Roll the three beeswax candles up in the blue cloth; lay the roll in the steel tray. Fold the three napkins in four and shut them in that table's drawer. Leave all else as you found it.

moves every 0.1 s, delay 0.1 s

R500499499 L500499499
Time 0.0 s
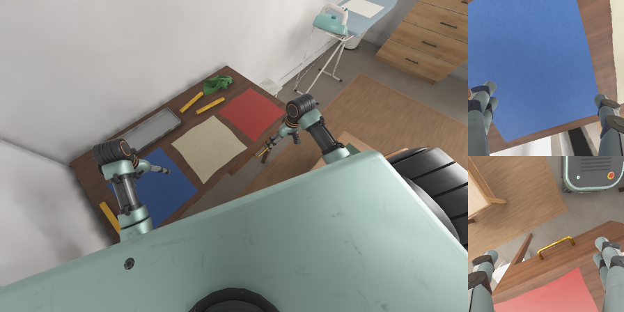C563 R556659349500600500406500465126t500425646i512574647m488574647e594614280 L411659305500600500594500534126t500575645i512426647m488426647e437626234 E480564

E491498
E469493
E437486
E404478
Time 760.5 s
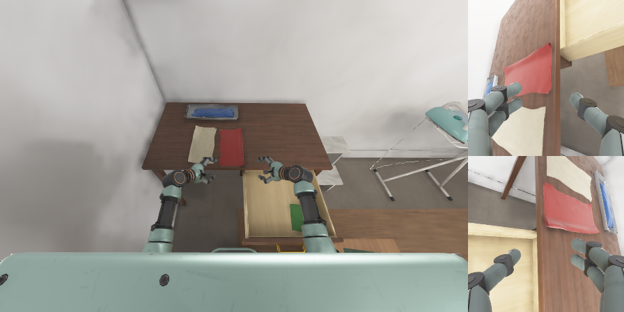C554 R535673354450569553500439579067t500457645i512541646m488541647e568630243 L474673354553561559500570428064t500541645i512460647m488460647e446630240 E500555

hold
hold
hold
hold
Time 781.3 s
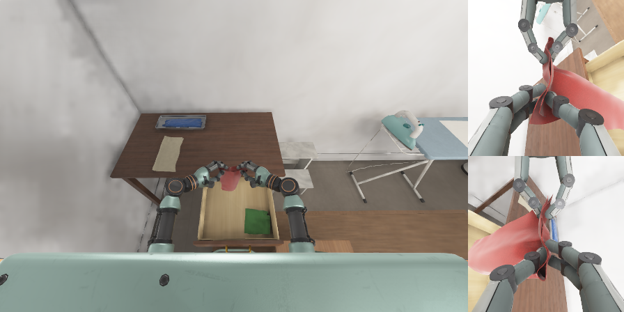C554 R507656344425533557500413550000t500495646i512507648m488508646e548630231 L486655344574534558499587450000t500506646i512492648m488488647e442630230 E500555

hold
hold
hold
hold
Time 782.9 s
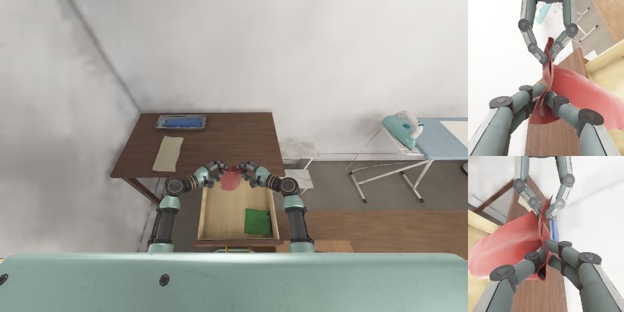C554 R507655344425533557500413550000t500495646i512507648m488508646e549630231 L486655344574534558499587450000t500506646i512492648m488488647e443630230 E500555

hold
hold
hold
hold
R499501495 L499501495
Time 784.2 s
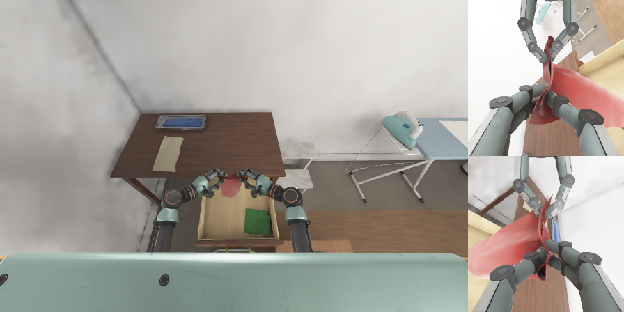C554 R507655331425534557499413550000t500495646i512507648m488508646e548628220 L486655331572534560500587450000t500506646i512492648m488488647e444628218 E500555

R499500482500500501500 L499501482
R499501482 L499501482500499500500
R499501482 L499501482
R499501482 L499501482
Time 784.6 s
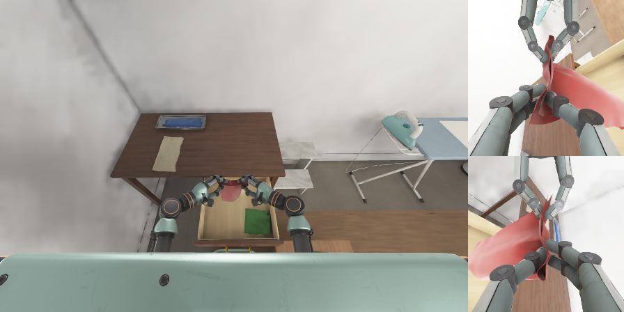C554 R507655324425533557500413550000t500495646i512507648m488508646e548626212 L487655324572535560500587450000t500506646i512492648m488488647e446625210 E500555

R499500483500499500500 L499501482500500501500
R499501483 L499501483500499501500
R499501483 L499501483
R499501484 L499501484
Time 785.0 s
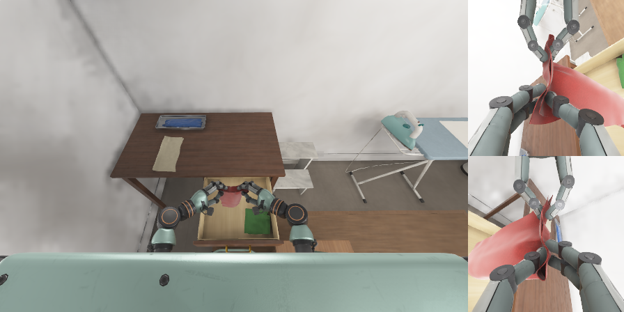C554 R507655316424533556500414550000t500495646i512507648m488508646e547623205 L487655316571535561500587450000t500506646i512492648m488488647e447622203 E500555

R498500486 L499501485
R498501487 L499501486500499500500
R499501488 L498501488
R500501489 L499501490
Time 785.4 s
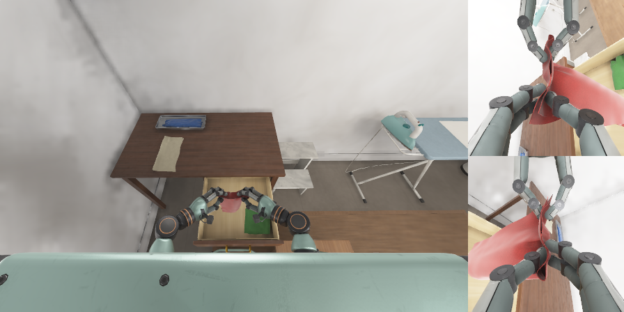C554 R507655310424533556500413550000t500495646i512507648m488508646e547620200 L487655310570536562500587450000t500506646i512492648m488488647e449618197 E500555

R499501491 L499502491
R499501495
hold
hold
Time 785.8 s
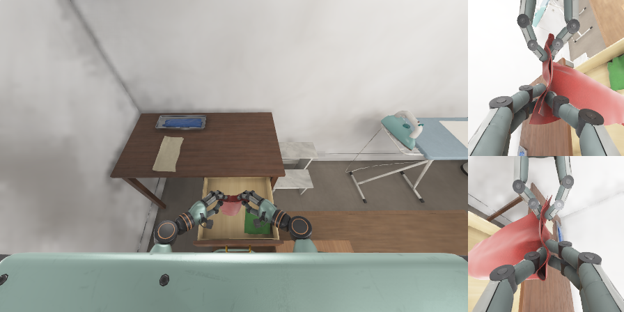C554 R508655308424533556500413550000t500495646i512507648m488508646e547619198 L487655308570536562500587450000t500506646i512492648m488488647e449617195 E500555

L499501500
hold
hold
R498501500 L498502500
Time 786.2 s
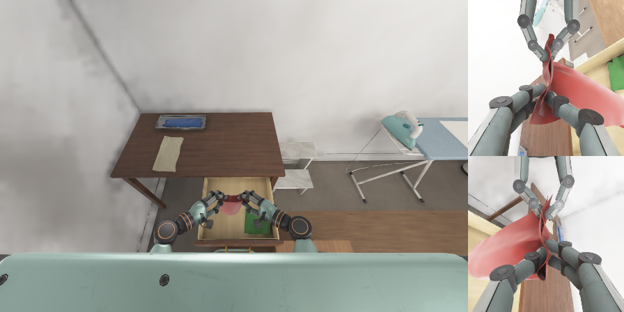C554 R508655308424533556500413550000t500495646i512507648m488508646e547619198 L487655308570536562500587450000t500506646i512492648m488488647e449617195 E500555

R497501501 L496503501
hold
hold
hold
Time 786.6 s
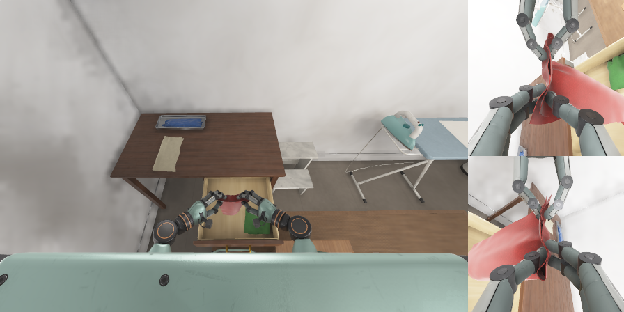C554 R507655308424533556500413550000t500495646i512507648m488508646e546619198 L486655308570536562500587450000t500506646i512492648m488488647e448617195 E500555

hold
R499503500 L499502500
R498508500e505507499 L498507500e506504499
R498515500e505515499 L498515500e506513499
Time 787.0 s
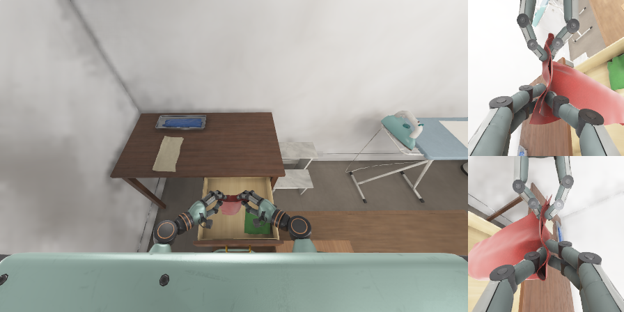C554 R507655308424533556500413550000t500495646i512507648m488508646e546618199 L486655308570536562500587450000t500506646i512492648m488488647e448617195 E500555

R499521500e505520499 L499522500e507518499
R499526500e506521500 L499527500e506520500
R499525500e506521500 L499525500e505519500
R499523500e505520500 L499523500e505519499
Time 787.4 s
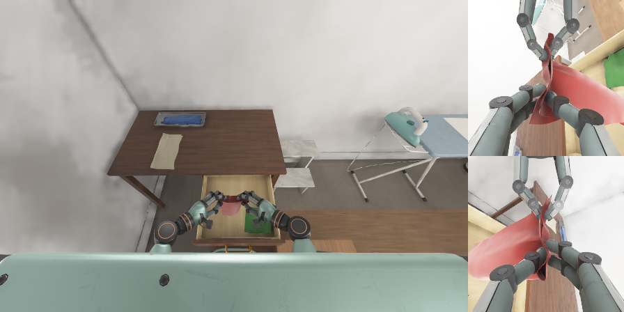C554 R507657308424533556500413550000t500495646i512507648m488508646e547618199 L486657308570535562500587450000t500506646i512492648m488488647e448617196 E500555

R499521500e504520499 L498521500e506518499
R499519500e504520499 L498519500e506518499
R499520500e504520499 L499521500e506518499
R498521500e504520499 L499521500e507518499
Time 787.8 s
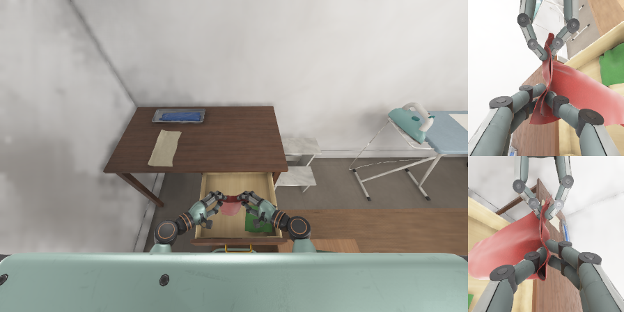C554 R507657308424533556500414550000t500495646i512507648m488508646e547619199 L486657308570536562500587450000t500506646i512492648m488488647e448618196 E500555

R499516500e503519498 L499515500e507517498
R499508500e503514498 L499509500e507512497
hold
hold
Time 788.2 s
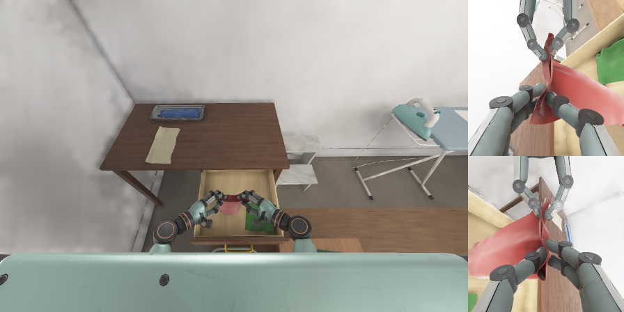C554 R507654308424533556500413550000t500495646i512507648m488508646e546619198 L486655308570536562500587450000t500506646i512492648m488488647e448617195 E500555

hold
L498502500
hold
hold
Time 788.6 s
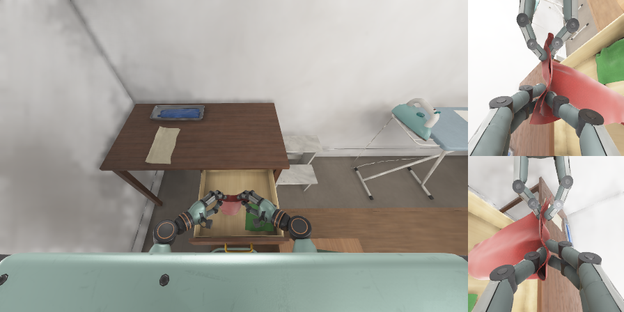C554 R507655308424533556500413550000t500495646i512507648m488508646e546619198 L486655308570536562500587450000t500506646i512492648m488488647e448617195 E500555

hold
hold
R499502500
R499505501 L499504501
R499507503 L500507503499499500500
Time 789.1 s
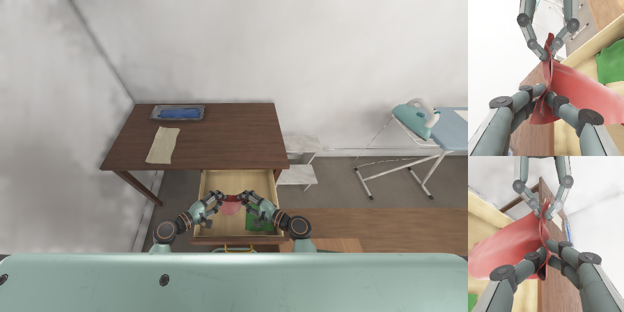C554 R507656309424533556500413550000t500495646i512507648m488508646e546619199 L486656309570536562500587450000t500506646i512492648m488488647e448618196 E500555

R499509504 L500509504
R499511505499501500500 L500510504499499501500
R499511506 L499511504
R499511506 L499512505499499500500
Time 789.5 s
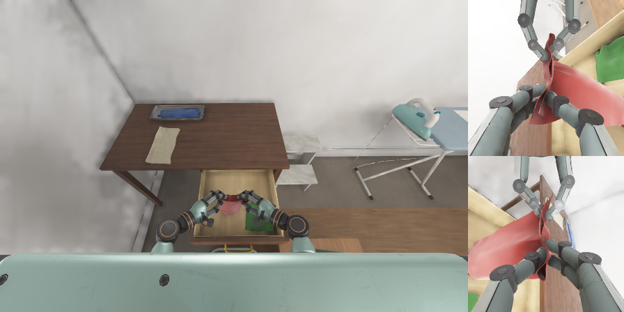C554 R507659311424533557500414551000t500495646i512507648m488508646e547621201 L486659310569537562500586449000t500506646i512492648m488488647e449619197 E500555

R499512506499501499500 L499511507499499500500
R499511508498502499500 L499511508498499501500
R499511509498502499500 L499511509498498501500
R499511510498501498500 L499511509498498501500
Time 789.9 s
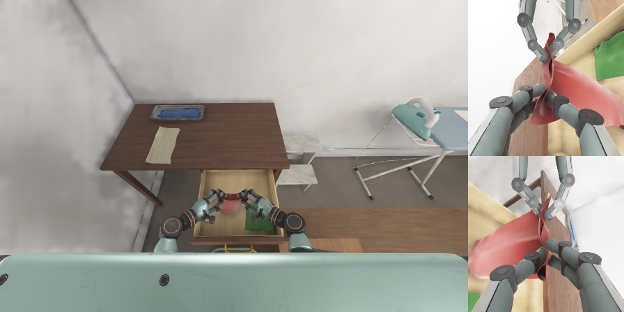C554 R507664314426536557500415553000t500495646i512507648m488508646e547622204 L486664314567539563501584446000t500506646i512492648m488488647e450621201 E500555

R499511511498501498500 L499512510
R499511511498501499500 L499512512499499501500
R498512512498501499500 L499511513498498501500
R499512513499502499500 L499512513
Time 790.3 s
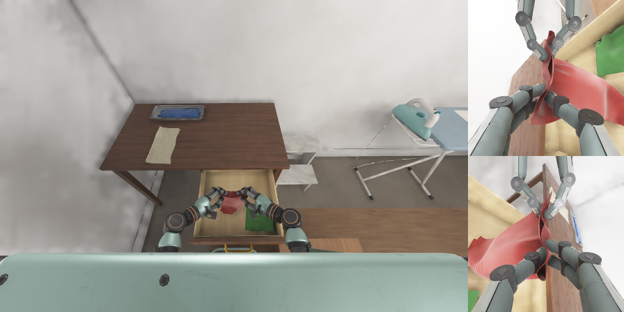C554 R507669320428538557500417555000t500495646i512507648m488508646e547625209 L486669320565542563501583444000t500506646i512492648m488488647e450623206 E500555

R499511514499502499500 L499512512499499501500
R499511513 L499511513499499501500
R499511513499501499500 L499512514499499501500
R499512514499501499500 L499512514498499501500
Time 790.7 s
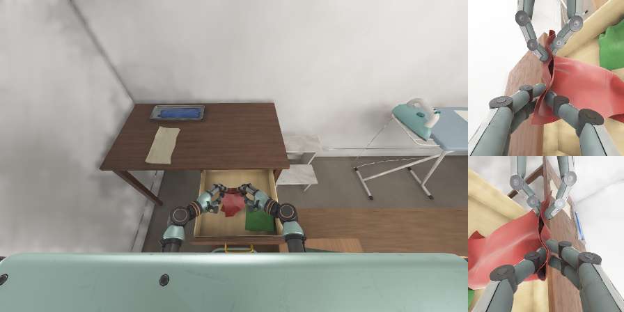C554 R507674326429540558500418557000t500495646i512507648m488508646e547627215 L486674326563544564500582443000t500506646i512492648m488488647e450626212 E500555

R499511514498501499500 L499511513
R499510513 L499511513499499501500
R499510512499501499500 L499511512499499501500
R499510512499502499500 L499510512499499500500
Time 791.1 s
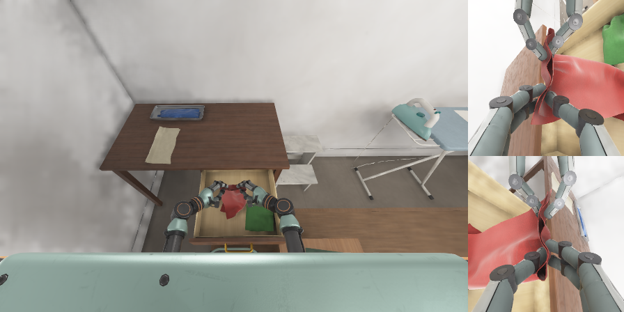C554 R507677331430542558499419558000t500496646i512507648m488508646e547629222 L486677331562546564500581442000t500506646i512492648m488488647e449628218 E500555

R499510512499502499500 L499510512499499501500
R499510513499501499500 L499510512499498501500
R499510512499501499500 L499510512499498501500
R499509512499502499500 L499510512499499501500
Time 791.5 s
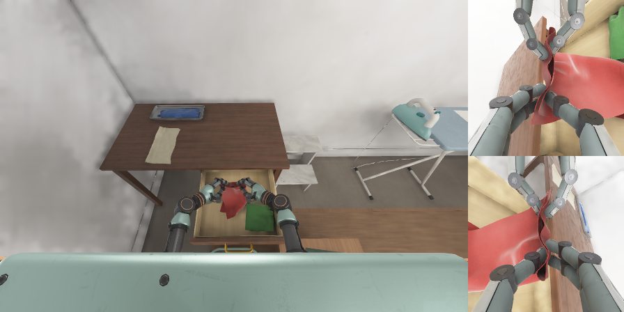C554 R507682337432544559500420560000t500496646i512507648m488508646e547630228 L486682337560548564500580440000t500506646i512492648m488488647e449629224 E500555

R499509513499502499500 L499509513499499501500
R499510513499501498500 L499510513499499501500
R499510513499501498500 L499510513499499501500
R499510513499502499500 L499510513499498501500
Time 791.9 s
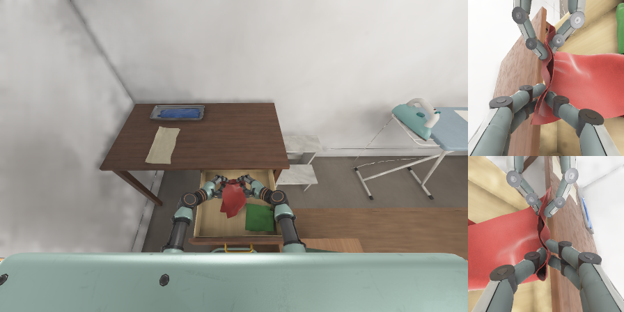C554 R507685342434546560499420561000t500496646i512507648m488508646e547630234 L486685342559549564500579439000t500506646i512492648m488488647e449630230 E500555

R499509513499502499500 L500510513499498501500
R499509513499501499500 L500509513499499501500
R499509513499501499500 L499509513499499501500
R499509513499501499500 L499510512499499501500
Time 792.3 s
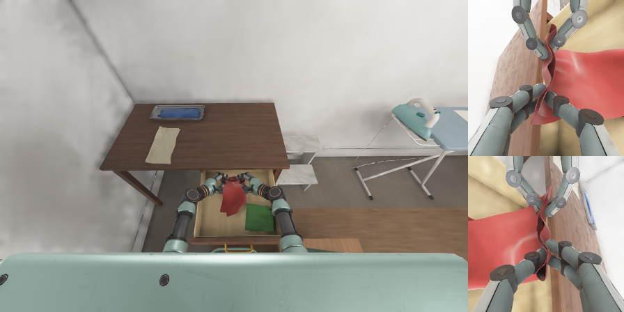C554 R507689348436548560500421562000t500496646i512507648m488508646e547630241 L486689348556551565500578438000t500506646i512492648m488488647e449630237 E500555

R499508512499501499500 L499509512499499501500
R500508511499501499500 L499508512499499501500
R499508511499501499500 L499508510499499501500
R499507510499502499500 L499507509499499501500
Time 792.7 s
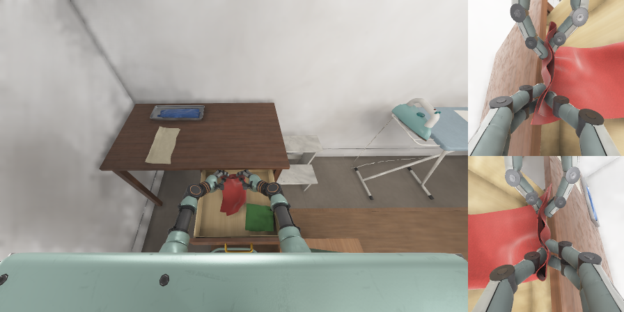C554 R507693354437549560500423563000t500496646i512507648m488508646e547630247 L486693354554553565500577436000t500506646i512492648m488488647e449630243 E500555

R499506509 L499507509499499501500
R499506508500501499500 L499507508
R499506507 L500506508500499500500
R499505506499501499500 L499505506
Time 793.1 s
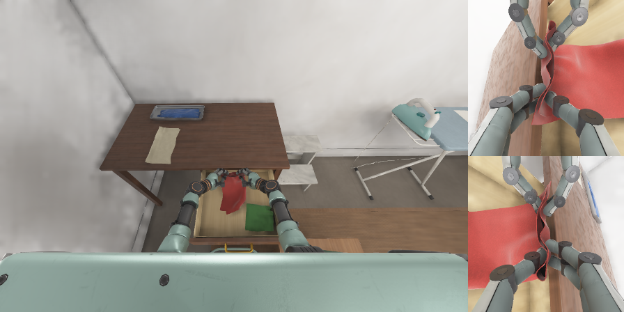C554 R507695358439550561500423564000t500496646i512507648m488508646e547629252 L486695358553554565500577436000t500506646i512492648m488488647e449630248 E500555

R499503503 L499503503500499500500
R499501501
hold
hold
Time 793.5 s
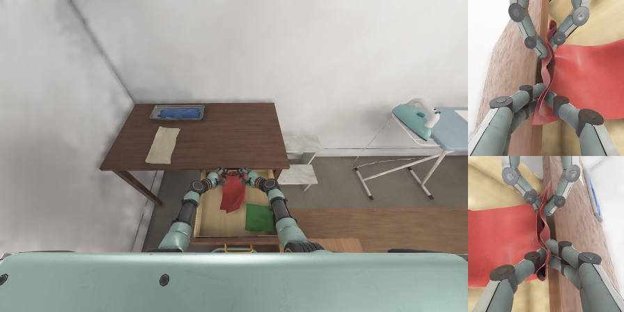C554 R507695359440551561500423564000t500496646i512507648m488508646e547629253 L486696358552554565501577436000t500506646i512492648m488488647e449629249 E500555

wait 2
R499504496 L499504496499500500500
R499506492500499500500 L499506493
R499507490499499500500 L499507491499500500500
R499507490 L499507490
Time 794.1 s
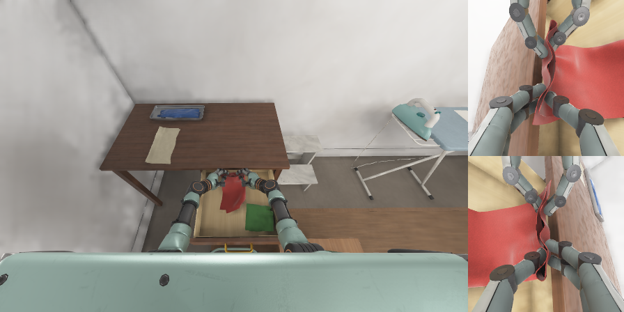C554 R507697357439551560500424565000t500496646i512507648m488508646e547629252 L486697357552555565501576435000t500506646i512492648m488488647e449630248 E500555

R498508489499500500500 L499508489499500500500
R498508488498500500500 L499508488
R499508488 L499508488498500500500
R499508488499499501500 L499509488
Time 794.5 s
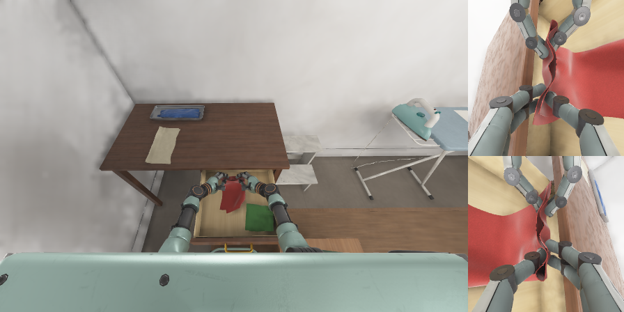C554 R507700352439553559499425566000t500496646i512507648m488508646e547630249 L486700352552557564501575433000t500506646i512492648m488488647e450630245 E500555

R499508489498499501500 L499508489499500500500
R499508489 L499508489
R499507489499500500500 L499507489499501500500
R499506489499500500500 L499506490498501500500
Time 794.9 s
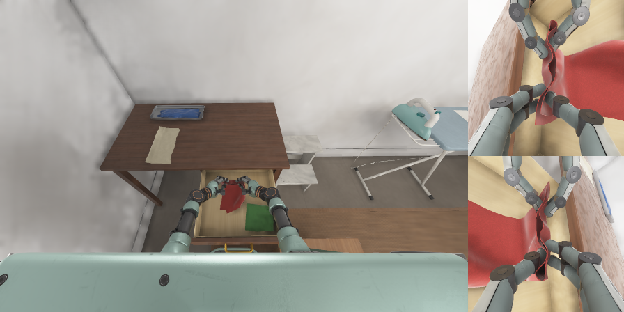C554 R506703347438554557500427568000t500496646i512507648m488508646e547630246 L486703347552558563500573432000t500506646i512492648m488488647e449630242 E500555

R499507489 L499507489
R499507489499500500500 L499507489499500500500
R499507489498500500500 L499507489499500500500
R499506489 L499506489499500500500
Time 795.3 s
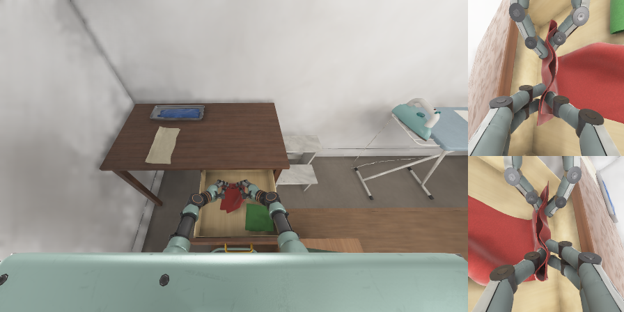C554 R506705342438554556500428569000t500496646i512507648m488508646e547630244 L486705343552559561500572430000t500506646i512492648m488488647e449630239 E500555

R500506489499500500500 L500507488498500499500
R500506490499500500500 L500506490
R499506491 L499506491
R499505491499500499500 L499506491499500500500
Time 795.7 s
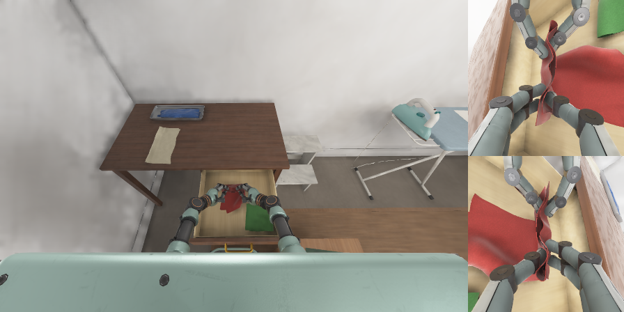C554 R506708338438556555500429571000t500496646i512507648m488508646e547630241 L486708338553560560500570429000t500506646i512492648m488488647e449630237 E500555

R499505492 L499505492
R499504493499500500500 L499504493
hold
hold
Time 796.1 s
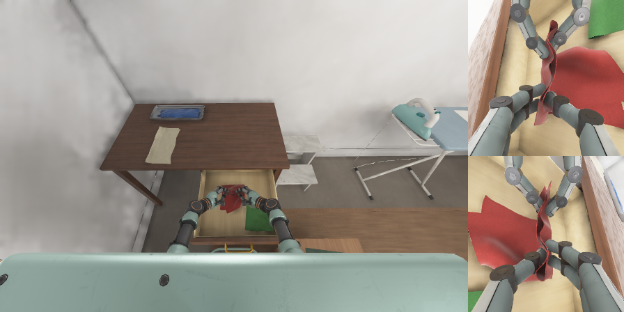C554 R506709335438557554499430572000t500496646i512507648m488508646e547630239 L486709335553561559500570428000t500506646i512492648m488488647e449630235 E500555

hold
hold
hold
R499495498501499501500 L499496498501501500500
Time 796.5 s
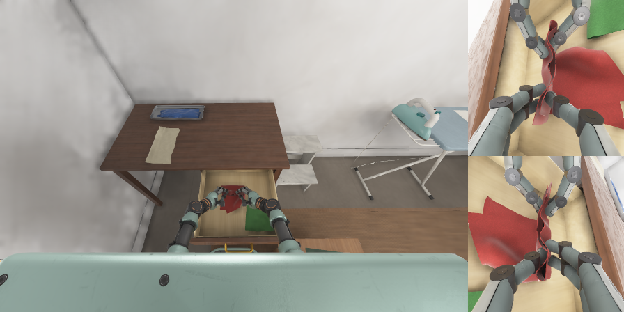C554 R506709335438556554499430572000t500496646i512507648m488508646e547630239 L486709335553561559500570428000t500506646i512492648m488488647e449630235 E500555

R499489497502499501500 L499490497502501499500
R499486496503499501500 L499486496502501499500
R498484496503498502500 L498484496503501499500
R498482496503498502500 L498483495503501499500
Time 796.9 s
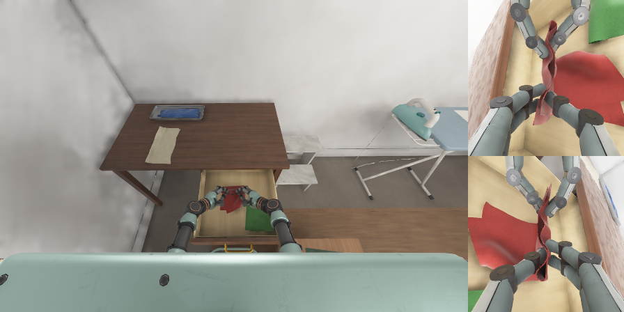C554 R506702334435553555499427569000t500496646i512507648m488508646e547630235 L485702333554558561500572431000t500506646i512492648m488488647e450630230 E500555

R499481496503498502500 L498482496503501498500
R499480495503498502500 L499480496503502498500
R499480495504498502500 L498480495504502499500
R498481495504498502500 L498481494504501499500
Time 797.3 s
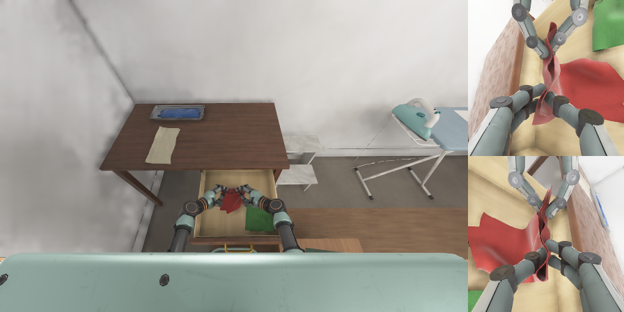C554 R506692332432548556500424565000t500496646i512507648m488508646e547630229 L485692331557554562499576435000t500506646i512492648m488488647e449629224 E500555

R498480495503498502500 L498480494504501498500
R499480495503498502500 L499481495503502498500
R499481494503498502500 L499482494503502498500
R499482493503498502500 L499482494503501499500
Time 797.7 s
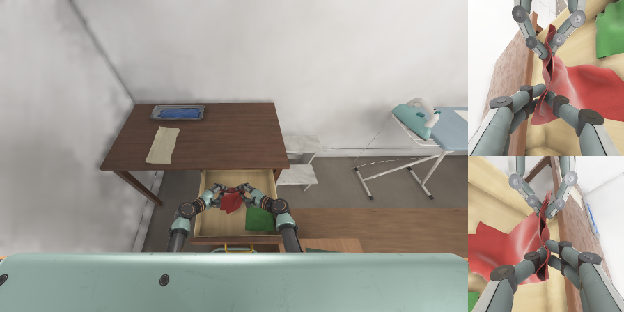C554 R506684330430544556500422562000t500496646i512507648m488508646e547629224 L485684330559550563500578438000t500506646i512492648m488488647e449628219 E500555

R499482492503498502500 L499482492503502499500
R500481491503498501500 L499481491
R499481490502498501500 L499481490502501498500
R499480489502498501500 L499481489503501498500
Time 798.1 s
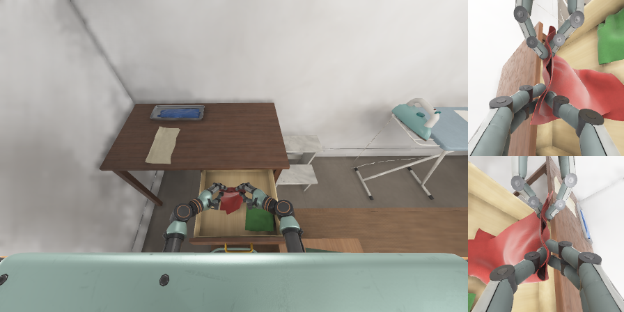C554 R506674325427541555499419559000t500496646i512507648m488508646e547628218 L485674325561547564500581441000t500506646i512492648m488488647e450626213 E500555

R499481488502498502500 L499481488503502499500
R499481488503499502500 L499482487502502499500
R499482487503498501500 L499483487502502498500
R499484487502498501500 L499484487503502498500
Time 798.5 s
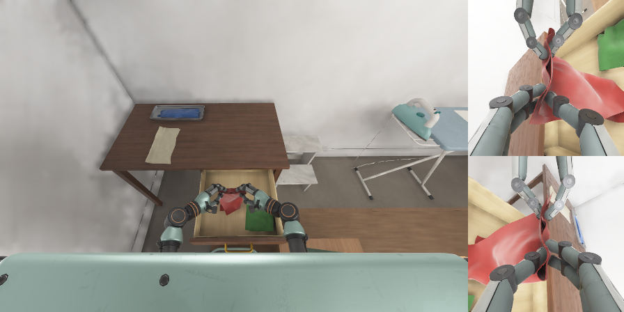C554 R506667320425537555500417556000t500496646i512507648m488508646e547626212 L485667320564544563500582443000t500506646i512492648m488488647e450623206 E500555

R499486487502498501500 L498485488
R499488487503498502500 L498488488502502499500
R499490488 L499490487503502498500
R499491488502499501500 L499491487
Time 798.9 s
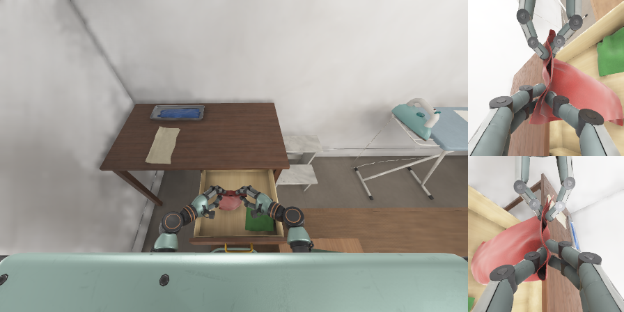C554 R506660314423534554500415553000t500496646i512507648m488508646e547623206 L485660314566540564500585447000t500506646i512492648m488488647e449621201 E500555

R499492488 L499493488501501499500
R499493487501499501500 L499493488
R499494488501499501500 L499494487501501500500
R499495487501499500500 L499495488
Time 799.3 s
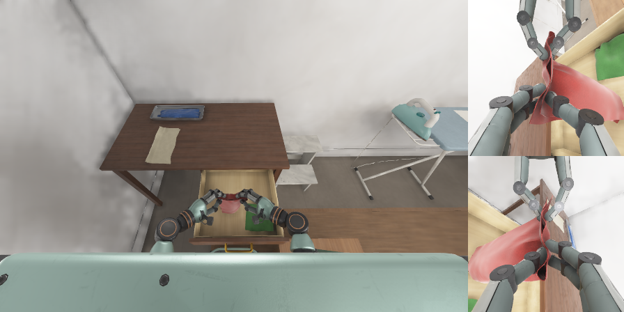C554 R506657309422532553500415552000t500496646i512507648m488508646e547621201 L485657309567539563500585448000t500506646i512492648m488488647e450617195 E500555

R499495487501499500500 L499495488501501499500
R499496488501499501500 L498496487501501499500
R499497488501499501500 L498497487501501499500
R499498488 L499498488502501499500
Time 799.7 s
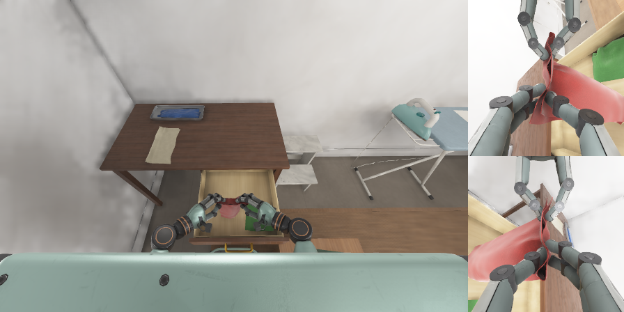C554 R506654304421531553500414551000t500496646i512507648m488508646e547618196 L485654304568538563500586449000t500506646i512492648m488488647e449614191 E500555

R499499488501499500500 L499500489
R499500489 L499501489
R499502488 L499502488
R499503489 L499503489
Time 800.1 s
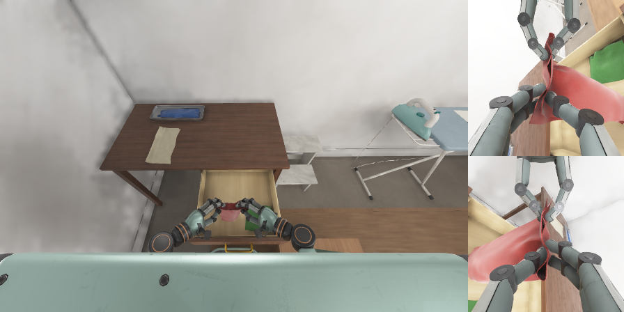C554 R506654298421531553500413550000t500496646i512507648m488508646e547615192 L485654299569537563500587450000t500506646i512492648m488488647e449610186 E500555

R499503489500499501500 L498504489
R499503492 L498503492
R499503495 L499503494
R499502498
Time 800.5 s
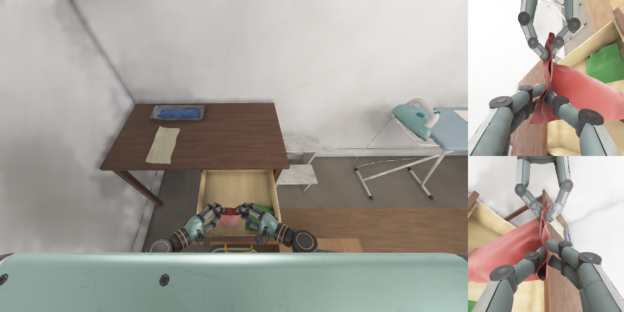C554 R506655295420530552500413550000t500496646i512507648m488508646e548613190 L485655295569536563500587450000t500506646i512492648m488488647e449608184 E500555

hold
hold
hold
hold
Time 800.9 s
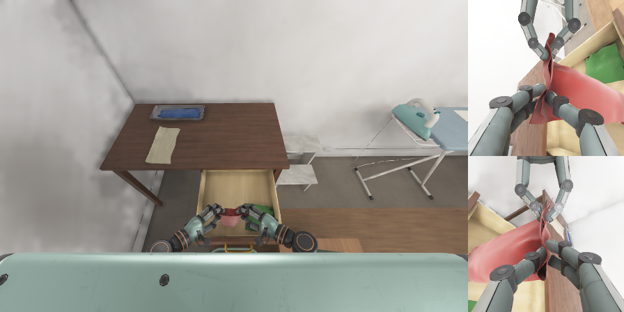C554 R506655294420530552500413550000t500496646i512507648m488508646e548613189 L485655295569536563500587450000t500506646i512492648m488488647e449608184 E500555

hold
hold
hold
hold
